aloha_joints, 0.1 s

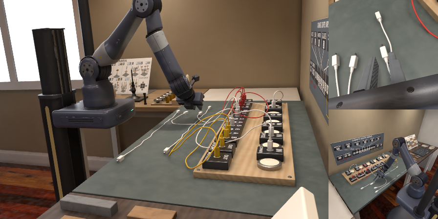R joints 3 54 101 76 56 31, 474 156 867, 9 80 -59, 99 -12 -1, 21. Torso joints 525. Base. Camera 815 -1194 1187, -34 91 -22, 94 33 -7
[0.059, 0.948, 1.757, 1.320, 0.983, 0.542, 0.19, 0.525, 0.000, 0.000, 0.000]

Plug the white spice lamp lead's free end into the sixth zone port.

[0.011, 0.990, 1.712, 1.320, 0.982, 0.548, 0.19, 0.524, 0.000, 0.000, 0.000]
